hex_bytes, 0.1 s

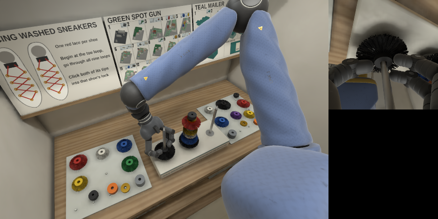R -12 645 425, 41 89 -18, 66 -15 74, 30, tips 0 -28 159, 15 26 161, -15 22 159. Base. Camera 1542, -2 68 73, 100 2 0

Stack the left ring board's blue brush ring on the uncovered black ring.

800800800800800800C208008008008008017F4800800800800800800
